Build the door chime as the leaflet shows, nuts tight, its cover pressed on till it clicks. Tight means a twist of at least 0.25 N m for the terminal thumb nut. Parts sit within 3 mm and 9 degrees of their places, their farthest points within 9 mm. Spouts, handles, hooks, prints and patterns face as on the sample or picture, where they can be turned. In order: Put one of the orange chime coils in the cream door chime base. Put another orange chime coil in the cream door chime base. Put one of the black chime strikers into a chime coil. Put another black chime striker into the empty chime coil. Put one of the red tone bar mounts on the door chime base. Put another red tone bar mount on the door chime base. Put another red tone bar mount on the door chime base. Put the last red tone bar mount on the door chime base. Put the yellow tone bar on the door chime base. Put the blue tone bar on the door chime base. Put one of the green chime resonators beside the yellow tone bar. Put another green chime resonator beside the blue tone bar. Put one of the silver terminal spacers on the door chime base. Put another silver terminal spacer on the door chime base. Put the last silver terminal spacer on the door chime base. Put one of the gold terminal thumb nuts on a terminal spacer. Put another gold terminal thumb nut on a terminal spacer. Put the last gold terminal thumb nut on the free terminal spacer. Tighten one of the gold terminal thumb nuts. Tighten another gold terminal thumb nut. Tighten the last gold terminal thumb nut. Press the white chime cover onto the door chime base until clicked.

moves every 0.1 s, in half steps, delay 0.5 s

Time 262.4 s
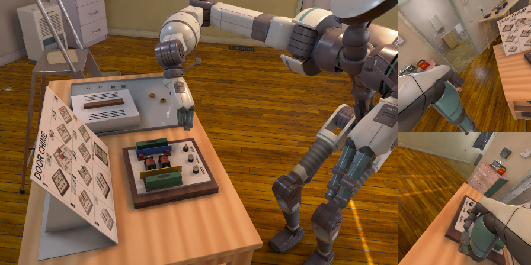C535 R493658486500600501527501404003t524541633i527572636m509556579e507595620 L580607370500600500573500569119t522514652i530370654m506370654e701592351

R500506500t500503499i501496498
Rt500502499m500500502
Ri500497498m500499503
R500502500m500499504
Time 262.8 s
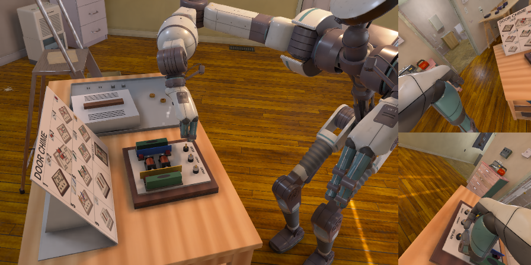C535 R496658471499600501527501404003t524541633i527572636m509556579e499593607 L580607370500600500573500569119t522514652i530370654m506370654e701592351

R500510500498500500500
R500520500
R500522500
R500520500e498496498
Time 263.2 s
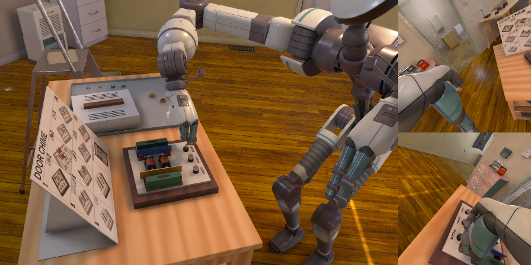C535 R496660470499600500527500404003t524541633i527572636m509556579e498594606 L580607370500600500573500569119t522514652i530370654m506370654e701592351

R500516500e499494496
R500510500
hold
hold
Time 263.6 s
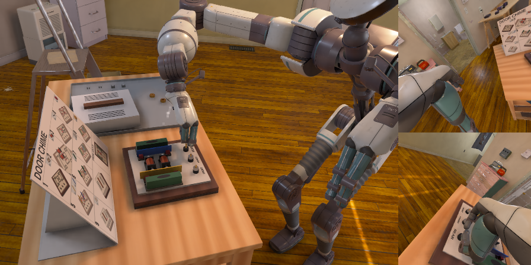C535 R496662470499600499527499404002t524540633i527572635m509555583e498595607 L580607370500600500573500569119t522514652i530370654m506370654e701592351

hold
R500506500
R500512500t501504499m500500499
R500514500
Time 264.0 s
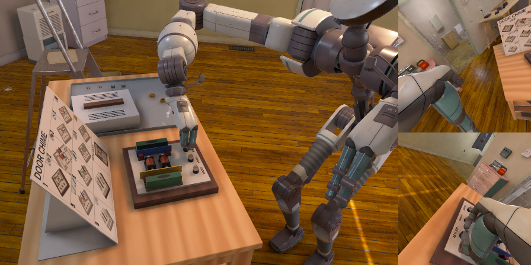C535 R496666470499600499527499404002t524540633i527572635m509555583e498594606 L580607370500600500573500569119t522514652i530370654m506370654e701593351

R500510500i501496499
hold
hold
Rt500504498m500501499
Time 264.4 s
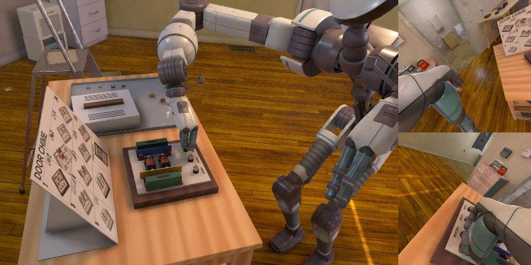C535 R496667470499600499527499404002t524540633i527572635m509555583e498594606 L580607370500600500573500569119t522514652i530370654m506370654e701593351

Ri500495497m500501498
Ri500496498
R500502500t500501499i500499499m500499500
Rt501500500i501500500m500499502
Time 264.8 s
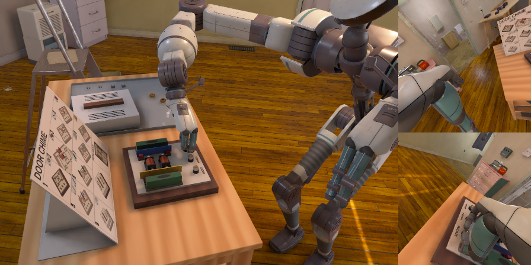C535 R496668470499600499527499404002t524541634i527572636m509555582e498595606 L580607370500600500573500569119t522514652i530370654m506370654e701593351

Rt500499500i500501500
Ri500502500m500500501
Rt500498500
Rt500496500i500504500
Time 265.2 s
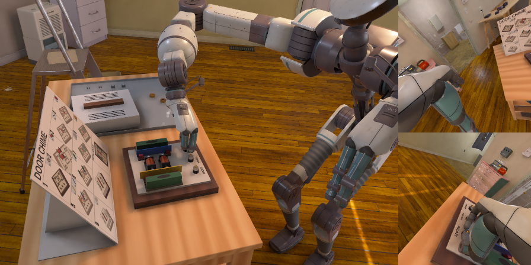C535 R496668470499600499527499404003t524540633i527572636m509555580e498595606 L580607370500600500573500569119t522514652i530370654m506370654e701593351

Rt500493500i499508500m500500503
Rt500495500m500500506
Rt500498500m500500507
Rm500500507
Rt500501500i499502500
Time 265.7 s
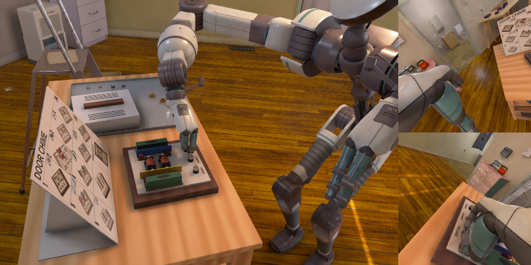C535 R496669470499600499527499404004t524539633i527574636m509555582e498595606 L580607370500600500573500569119t522514652i530370654m506370654e701593351

hold
Rm500500501
hold
R500498500t500499500i499504500
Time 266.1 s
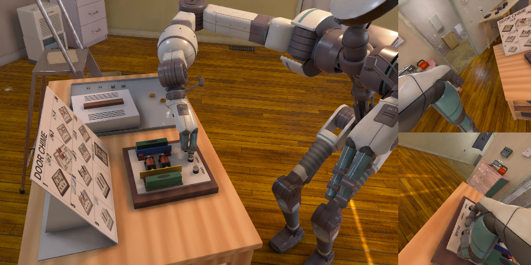C535 R496669470499600499527499404013t524534633i526580635m509554588e498595606 L580607370500600500573500569119t522514652i530370654m506370654e701593351

R498482504t500496500i499507500
R495466511i499507500
R488462535i500503500
R480468560t500499500i500499500
R472478583
R468482595
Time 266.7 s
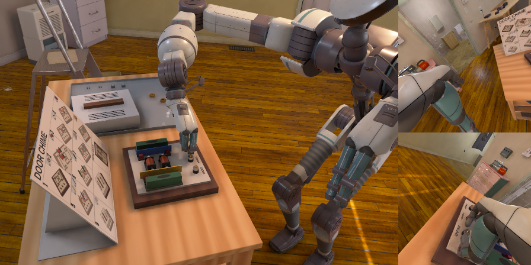C535 R496668470499600499527499404012t524535633i526581635m509554592e498595606 L580606370500600500573500569119t522514652i530370654m506370654e701593351

R466488599i500499500
R464490596
R464494598
R466496599
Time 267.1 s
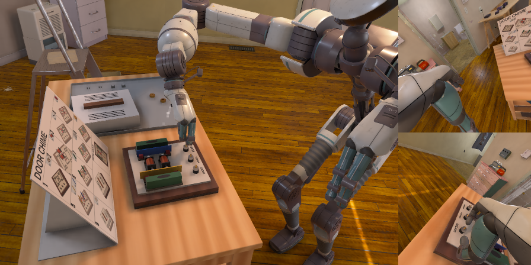C535 R494661477499600499527499404019t524531633i525587635m509554592e502595613 L580607370500600500573500569119t522514652i530370654m506370654e701593351

R466500599
R464502598
R466504599
R466506599
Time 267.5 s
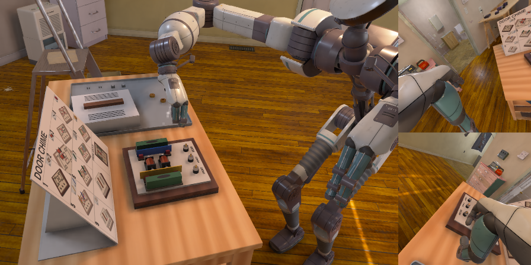C535 R486658498499600498527499404019t524531633i525586635m509554592e514599629 L580607370500600500573500569119t522514652i530370654m506370654e701593351

R466508599
R464510598
R464514598
R466518595502502500500
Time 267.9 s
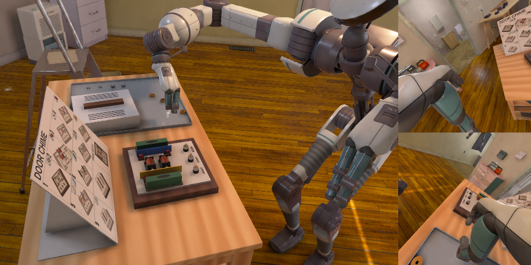C535 R479658519499600498527499404018t524531633i525585635m509554592e525601640 L580607370500600500573500569119t522514652i530370654m506370654e701593351

R469524587
R473530575
R481538552
R488540529
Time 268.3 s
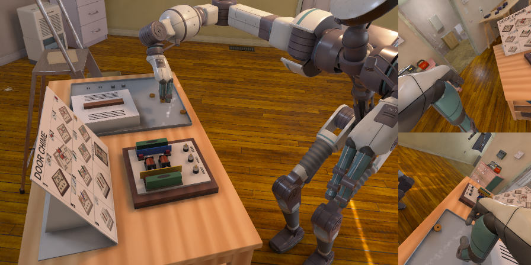C535 R472660540499600499527499404018t524531633i525585635m509554592e535602648 L580607370500600500573500569119t522514652i530370654m506370654e701593351

R495528511
hold
hold
hold
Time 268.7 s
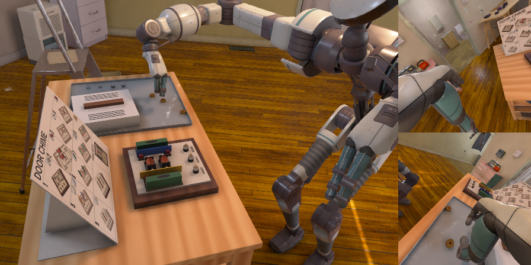C535 R465664558499600499526499403018t524531633i525585635m509554592e542602652 L580606370500600500573500569119t522514652i530370654m506370654e701593351

hold
R510508503500512500500
R520516504502522500500
R521522507502524500500
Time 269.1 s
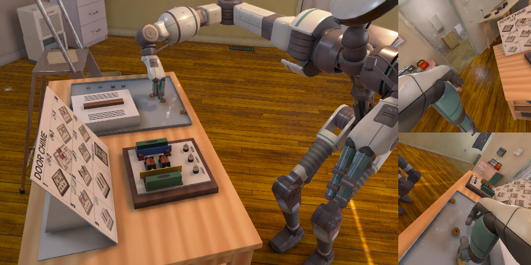C535 R464670562499600499526499403018t524531633i525585635m509554592e542602652 L580607370500600500573500569119t522514652i530370654m506370654e701593351

R518524504500518500500
R510526503500510500500
R502524500
R498518500
